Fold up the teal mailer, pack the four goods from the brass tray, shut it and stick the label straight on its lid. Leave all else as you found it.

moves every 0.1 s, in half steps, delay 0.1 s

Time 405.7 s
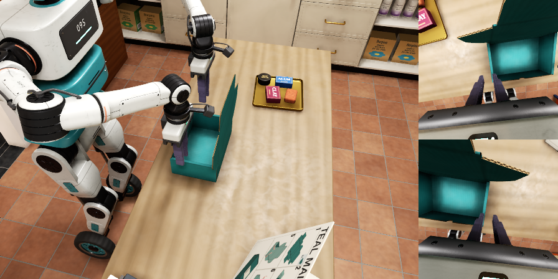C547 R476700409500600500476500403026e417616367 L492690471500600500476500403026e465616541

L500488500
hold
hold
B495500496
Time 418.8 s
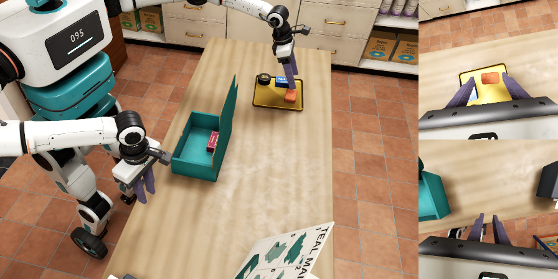C547 R454700376500600500448500414026e385616352 L578703511536593490475500403081e485629545

L501514498
L500536500500504500500
L500556500500508500500
L500570500500508500500
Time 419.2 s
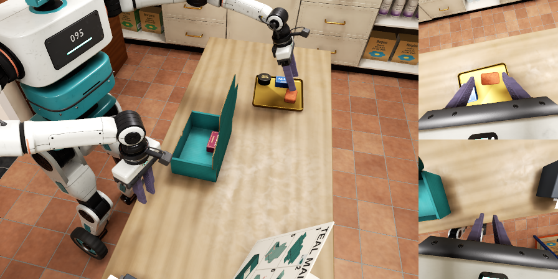C547 R454700376500600500448500414026e385616352 L578707511536593490474500403081e485631544

L501564498
L501546498
L500524500
hold
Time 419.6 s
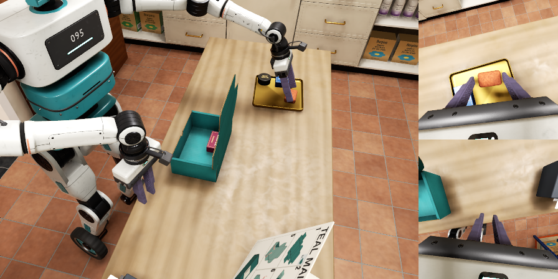C547 R454700376500600500448500414026e385616352 L579719511535593489471500404081e485638541

hold
L500500500501500498477
hold
hold
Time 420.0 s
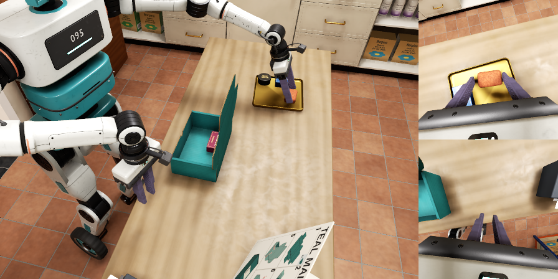C547 R454700376500600500448500414026e385616352 L579721511536593489471500404081e485639541

hold
hold
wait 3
L502498501
hold
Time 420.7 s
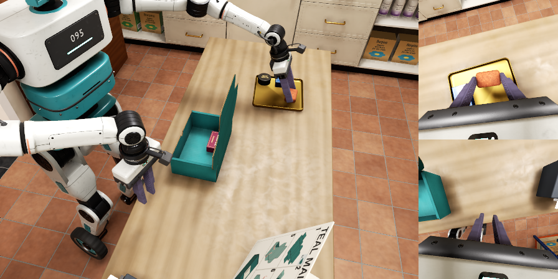C547 R454700376500600500448500414026e385616352 L579721511536593489471500404069e485639541

L500498500
hold
hold
L500472500
L496442499
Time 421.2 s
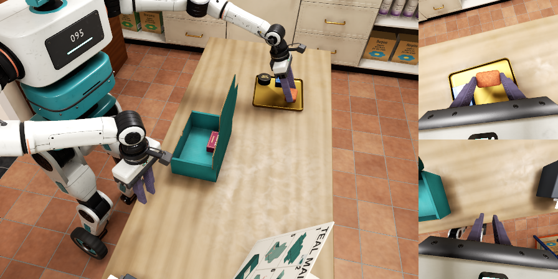C547 R454700376500600500448500414026e385616352 L579721511536593489471500404069e485639541

L472416492
L445410485
L419426478
L400452473e469458571
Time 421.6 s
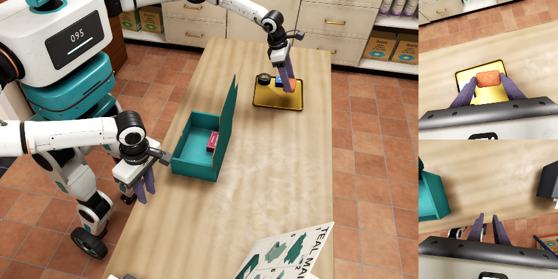C547 R454700376500600500448500414026e385616352 L573705509537592489471501404069e483628552

L390466470500498503500e467464561
L384466467
L379466466
L379464466
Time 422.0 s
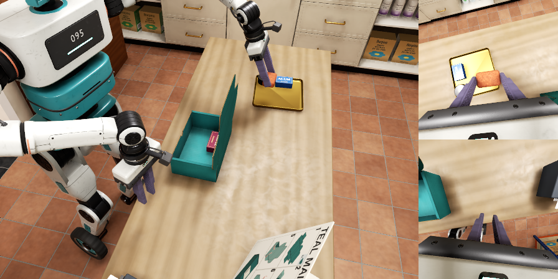C547 R454700376500600500448500414026e385616352 L550695503537592490472501404069e476620566

L382464466499498502500
L382466463
L388476450
L396488433502498504500e521472460
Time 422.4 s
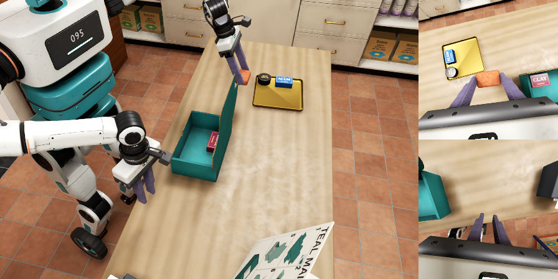C547 R454700376500600500448500414026e385616352 L527688497538592489473500404069e471619572

L415506412e538466427
L432520395e546472402
L440526389499500502500e545484388
L442526388e535488381
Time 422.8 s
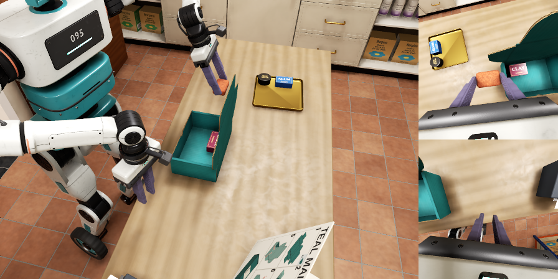C547 R454700376500600500448500414026e385616352 L507687481537593491474501404069e478613558

L442526388e526492376
L444526387499498502500e518502374
L445526388e506508372
L445526391e494512374
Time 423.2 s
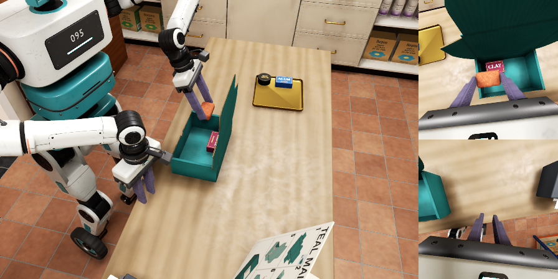C547 R454700376500600500448500414026e385616352 L493694453536593491475501403069e484611530

L452520407
L465516433
L483508462
L495502488498500499500
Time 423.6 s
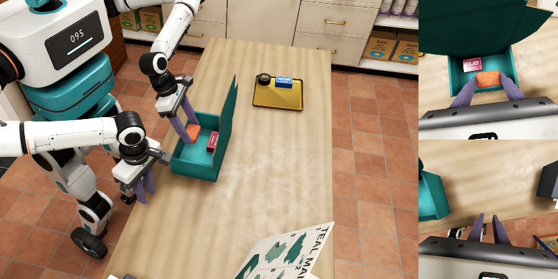C547 R454700376500600500448500414026e385616352 L482699433536593492475501403069e482614507

hold
L502498501
L500500500
L500522500
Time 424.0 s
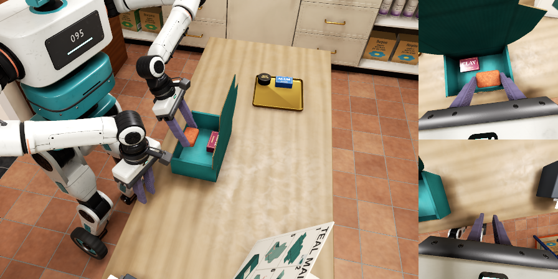C547 R454700376500600500448500414026e385616352 L482699432536593491475500403069e482614505

L500550500
L500574500
L500588500
L500574500
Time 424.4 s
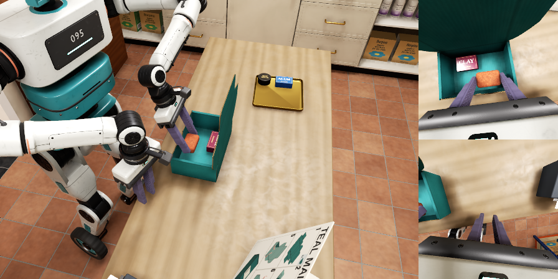C547 R454700376500600500448500414026e385616352 L482709432536593491475500403069e482620503

L500550500498500499510e499524492
L499526502499500502509
hold
L500500500500500500500
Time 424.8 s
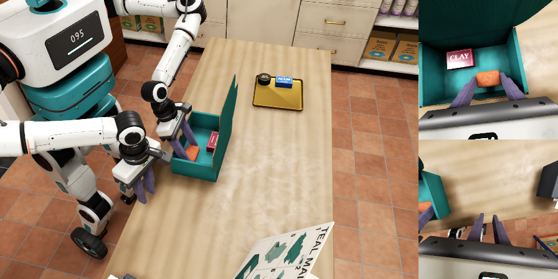C547 R454700376500600500448500414026e385616352 L482721432537593491476500403069e482626501

hold
L500500500
hold
hold
L500472500
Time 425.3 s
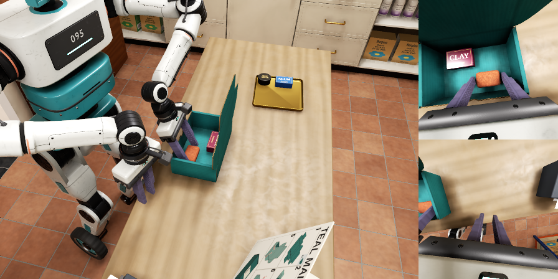C547 R454700376500600500448500414026e385616352 L482721432536593491475500403078e482627501

L502440501
L507408511
L516394524500500500495
L536422559500498500500e508448575
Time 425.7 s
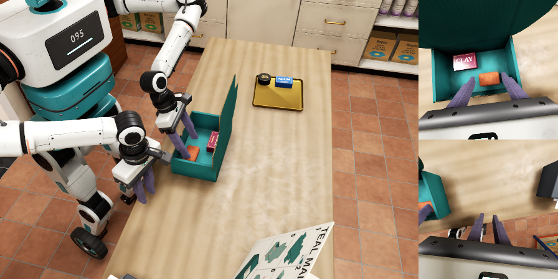C547 R454700376500600500448500414026e385616352 L482709433536593491475500403078e483620505

L558466593502496501492
L569494611502496501500
L571502615500496500488
L569504613e490506620
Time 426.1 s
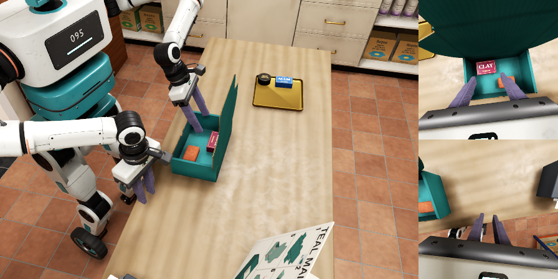C547 R454700376500600500448500414026e384616352 L493698450536593491477500403070e485613526

L568504612503496500497e481506615
L568504612e472510610
L570504612500496500496
L577504607500496500500
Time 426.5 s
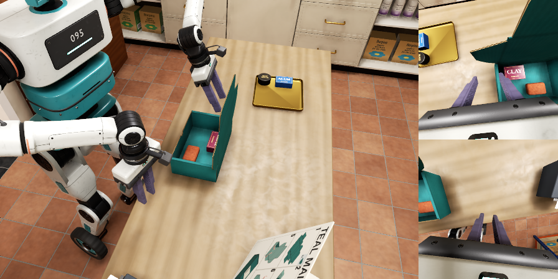C547 R454700376500600500448500414026e384616352 L509699475536593492479500402063e481616552

L584504602501496498500
L592506593501496498500e472516552
L598504585501496498500e481510531
L603502582501496498500e492504512
